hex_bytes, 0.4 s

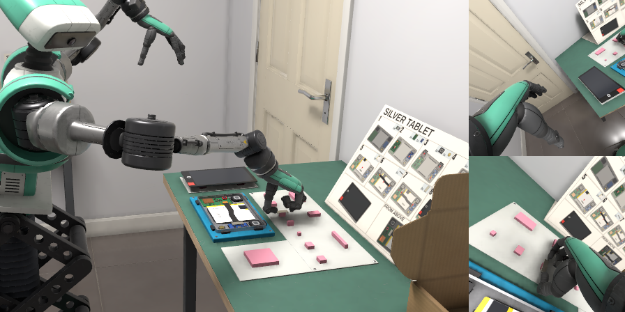R 145 632 1373, 0 100 -1, 95 0 30, 18, tips 16 24 106, 17 70 108, 7 44 75, -10 41 66, -21 39 59. L -201 327 1737, 0 100 0, -96 0 -29, 96, tips 15 12 123, 21 -106 124, 4 -106 125, -13 -107 122, -28 -104 102. Base. Camera 1494, 1 33 94, 100 -3 0

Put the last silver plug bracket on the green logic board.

8047FB813800800800D8B80C82880080F7C2800800800800800800800800800800800800800800800800000800800800800800800800800800800800800800800800800800800
